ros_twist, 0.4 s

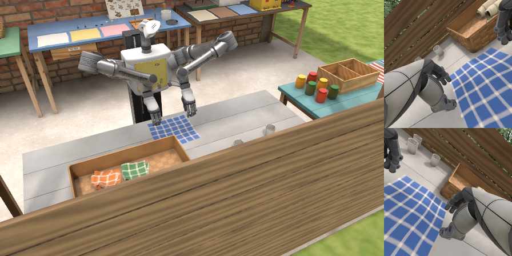R 468 -101 113, 0 0 -100, 100 0 0, 50, tips 13 18 134, 25 83 136, 6 84 135, -11 84 131. L 469 104 112, 0 0 -100, -100 0 0, 49, tips 13 -18 134, 25 -84 136, 7 -84 135, -11 -84 131. Base. Camera 1848 -509 1188, -71 33 -62, 42 91 0

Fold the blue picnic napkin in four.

right_twist: {linear: {x: 0.003, y: -0.002, z: -0.137}, angular: {x: 0.00, y: -0.01, z: 0.01}}
right_gripper: {position: 0.050}
right_thumb: {thumb_x: 0.000, thumb_y: 0.000, thumb_z: 0.000}
right_index: {index_x: 0.000, index_y: 0.000, index_z: 0.000}
right_middle: {middle_x: 0.000, middle_y: 0.000, middle_z: 0.000}
right_ring: {ring_x: 0.000, ring_y: 0.000, ring_z: 0.000}
left_twist: {linear: {x: 0.005, y: -0.002, z: -0.133}, angular: {x: 0.01, y: 0.00, z: 0.00}}
left_gripper: {position: 0.049}
left_thumb: {thumb_x: 0.000, thumb_y: 0.000, thumb_z: 0.000}
left_index: {index_x: 0.000, index_y: 0.000, index_z: 0.000}
left_middle: {middle_x: 0.000, middle_y: 0.000, middle_z: 0.000}
left_ring: {ring_x: 0.000, ring_y: 0.000, ring_z: 0.000}
cmd_vel: {linear: {x: 0.000, y: 0.000}, angular: {z: 0.000}}
